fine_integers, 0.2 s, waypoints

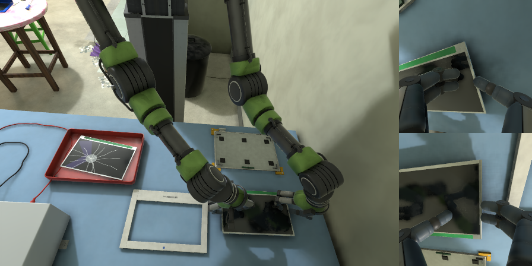R 603 222 24, 2 15 -99, -13 -98 -15, 45, tips 0 -30 129, 12 32 131, -12 32 131. L 617 413 26, -14 -23 -96, 50 82 -27, 22, tips 0 22 130, 12 -18 130, -12 -17 131. Base. Camera 783 37 712, -58 14 -80, 11 99 9
60343,22216,2374,-29851,1973,-122,4518,0,-3020,12929,1151,3216,13123,-1152,3199,13069,61669,41304,2600,-8270,-29263,4054,2215,0,2162,12986,1151,-1779,13032,-1152,-1748,13052,0,0,0

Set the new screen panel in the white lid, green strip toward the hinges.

60352,22615,2314,-29826,1947,-120,4211,0,-3073,12949,1151,2943,13104,-1152,2873,13076,61616,40867,2332,-8279,-29238,4110,1899,0,1820,12978,1152,-1824,13047,-1151,-1775,13066,-14,14,-1
